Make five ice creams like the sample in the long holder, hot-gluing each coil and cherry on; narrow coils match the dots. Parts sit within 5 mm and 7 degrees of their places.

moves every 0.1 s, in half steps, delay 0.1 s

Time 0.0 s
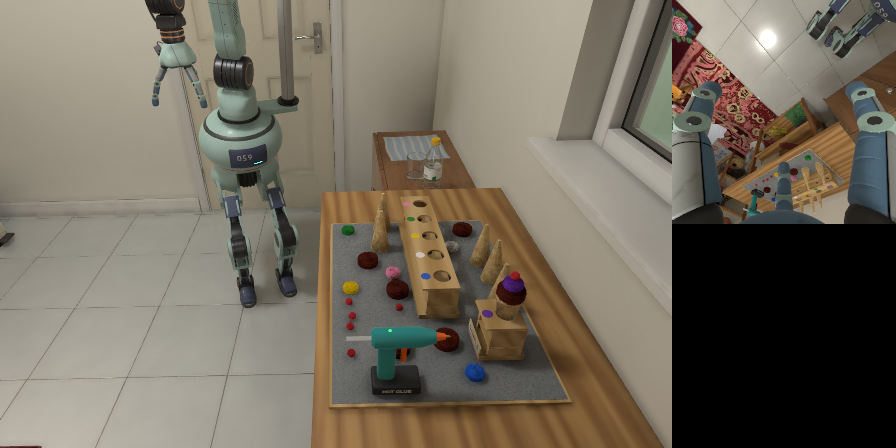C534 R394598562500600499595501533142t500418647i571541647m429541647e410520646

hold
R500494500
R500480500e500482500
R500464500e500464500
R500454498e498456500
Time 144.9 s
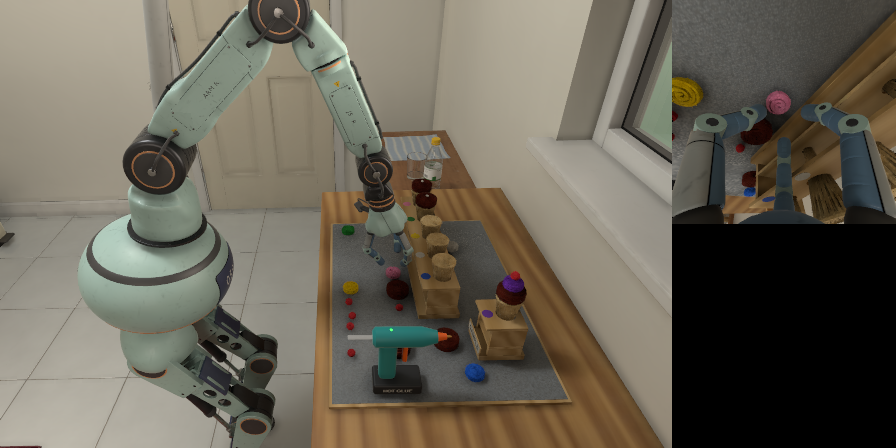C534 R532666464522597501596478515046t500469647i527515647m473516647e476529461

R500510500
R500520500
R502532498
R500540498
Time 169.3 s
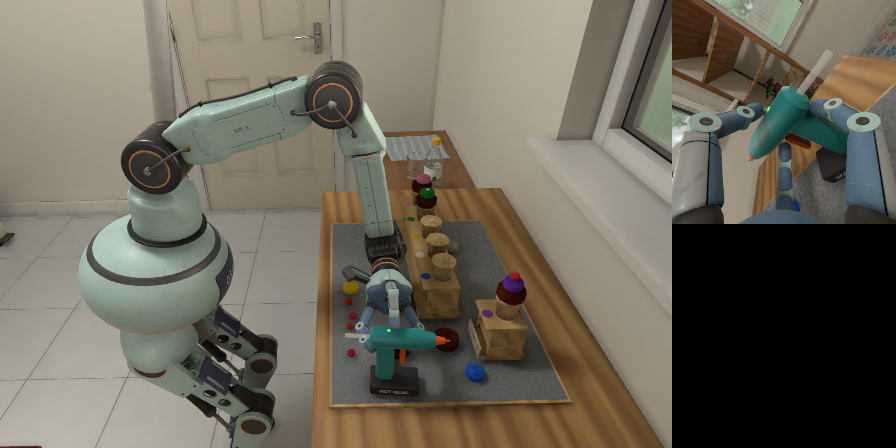C534 R522651387498506400500600506064t500463646i537521647m465521647e498565452

Ri499499500
R500504500
R500506502
R500504512
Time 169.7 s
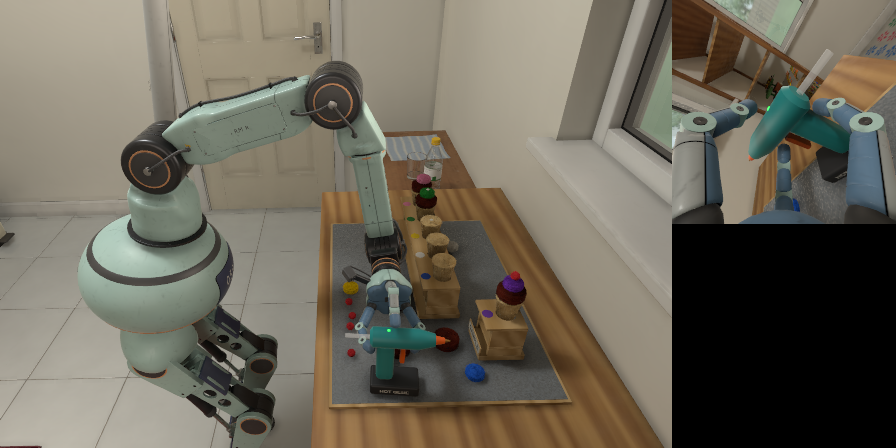C534 R522651387498506400500600506071t500457647i538522647m463521647e498565452

R498500530502502500500
R496494558516508502500
R492490580534516506500
R484492582554524506500
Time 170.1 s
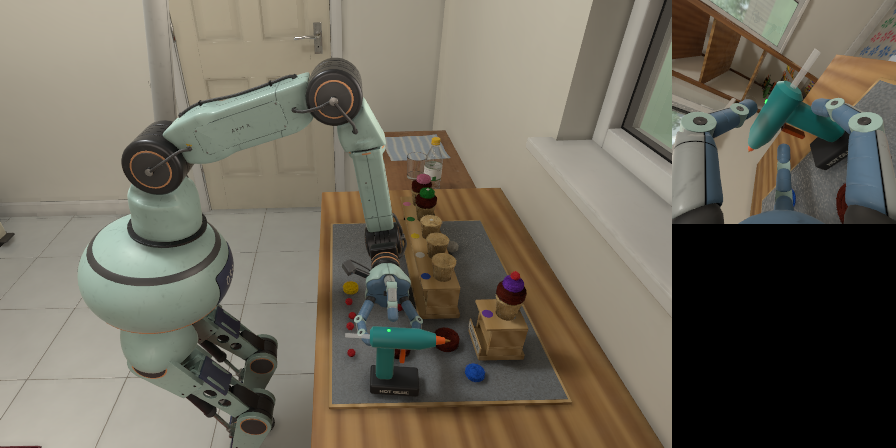C534 R521652394496511401499599511070t500457647i538522647m463521647e498563457

R478498576570528504500t500506500i494497500m506497500
R476502568578528500500t500512500i489494500m511494500
R476506560578526494500t500512500i489494500m511494500
R476510558580522486500t500512500i489493500m511493500
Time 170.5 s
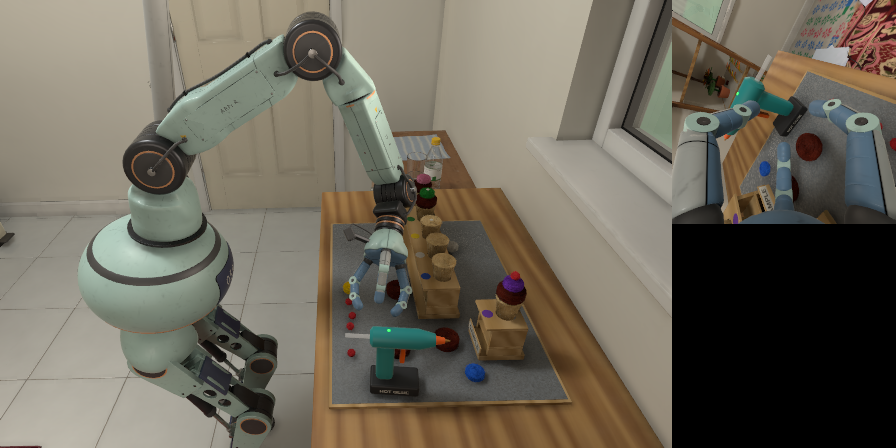C534 R516652411478554419502583555059t500463647i533519647m467519647e487543461

R474514560580520480500t500508500i492495500
R470520564576520474500t500504499i494497498m506497498
R468528568570520468500t500504500i495498499m505498499
R468538566558518466500t500503500i496498499m504498499
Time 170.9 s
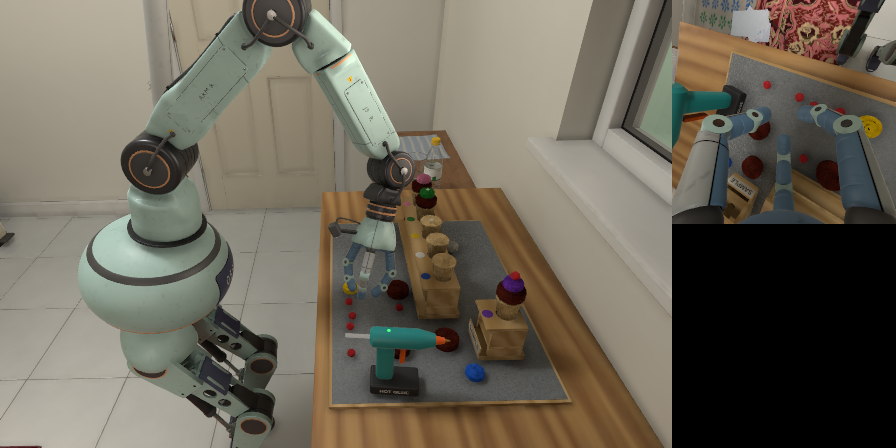C534 R510657426480592465521539590035t500475646i522513647m478512647e474528454

R470548560544516470500t500504499i495497499m505497499
R480542538526512480500t500501500i499499500m501499500
R488530518510506490500t500504499i496497499m504497499
R494516506504502496500t500501500i500499500m501500500
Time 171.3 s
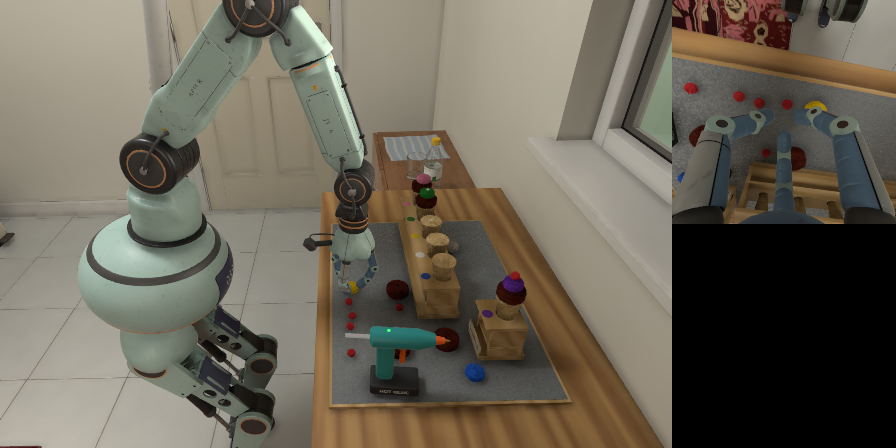C534 R505666439498600498535503594025t500479646i517510645m483510646e471525450

R498506502502502498500t500499501i502501501m498501501
Rt500498501
R500500500m498501501
hold
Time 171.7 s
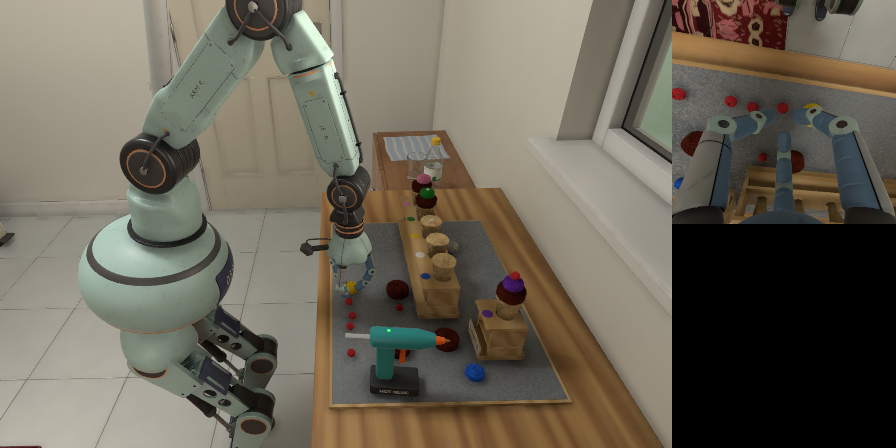C534 R504668440500600500536500593027t500479647i518510646m482510646e472526449

hold
R500508500
R500520500
R500534498
R500540498
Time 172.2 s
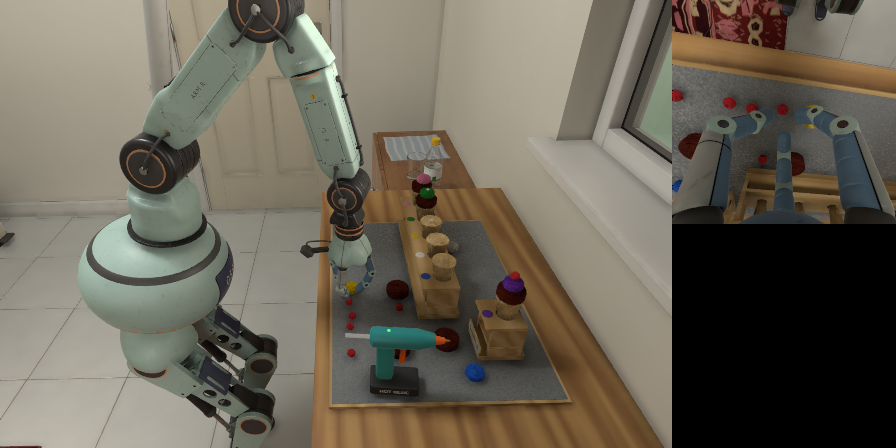C534 R504670440500600500536500593027t500479647i519511646m481511647e473527449

R500532498
R500518500t500505500i496498500m504498500
R500508500
Rt500505500i496498500m504497500
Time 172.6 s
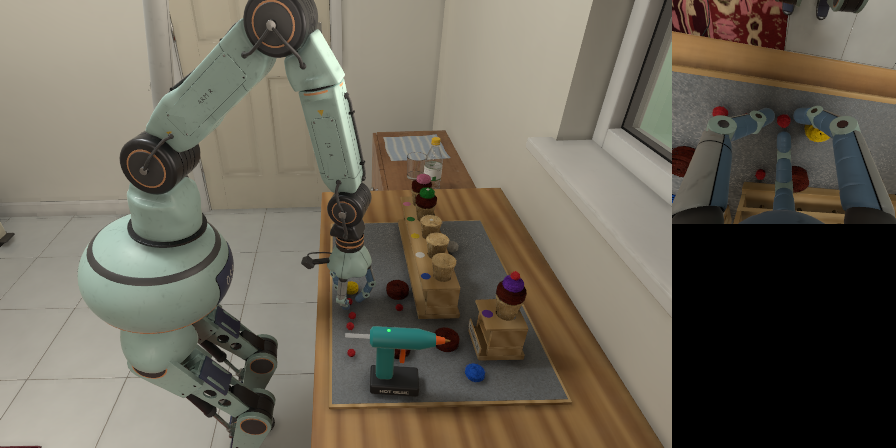C534 R504677440500600500536500593026t500480647i518510646m482510647e478532448

Rt500505500i496498500m505497500
Rt500505500i496498500
Rt500503500i496497500m505497500
Rt500503498i496498498m504498497
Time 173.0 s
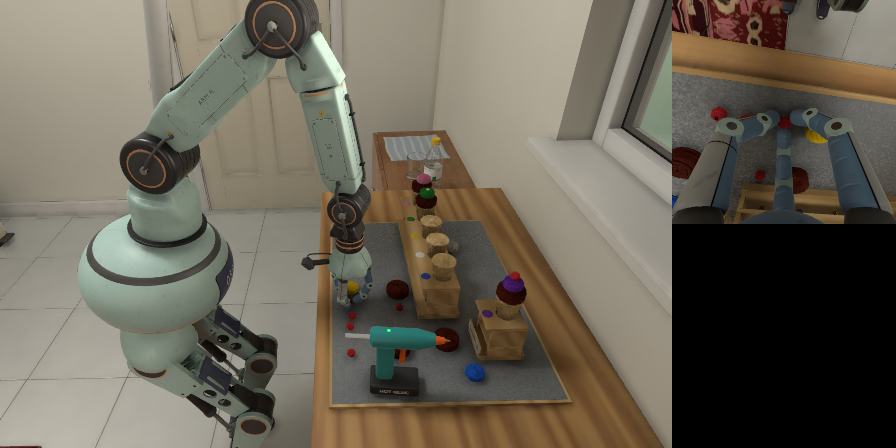C534 R504677440500600500536500593015t500486647i514508647m486508647e478533448

Rt500506496i492495495m508495494
R500498500t500509495i489493493m511494493
R502486502i490494494
R506470508
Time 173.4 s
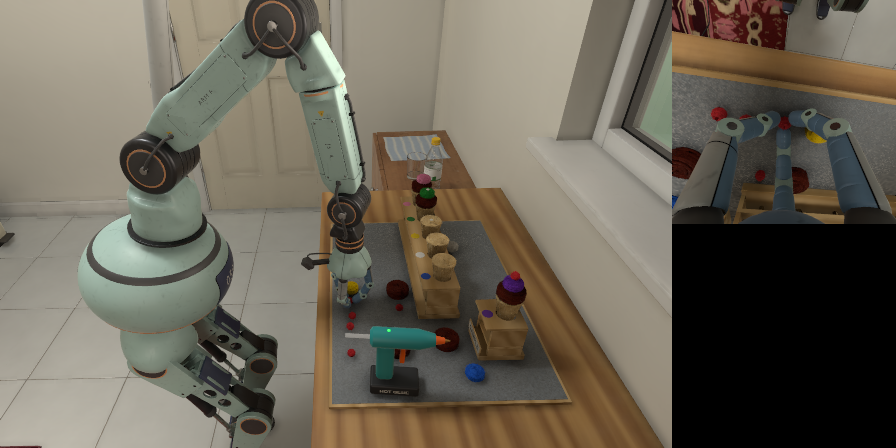C534 R504677440500600500536500593012t500487646i513508646m488507646e478532448

R524442524502498496500
R544420544504496494500
R558414560
R568416570504498498500
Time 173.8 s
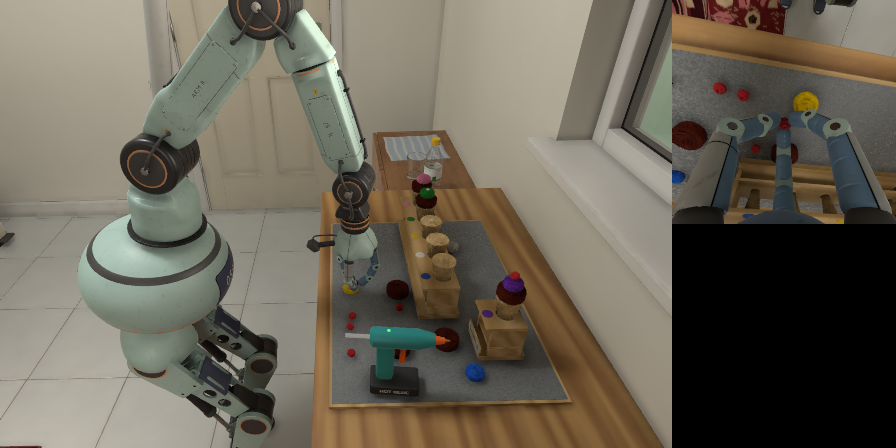C534 R509665445502600501535498594011t500487646i512507646m488506646e471525452

R574422574504498500500
R576426576502498504500
R576430578500500504500
R578434578500502504500
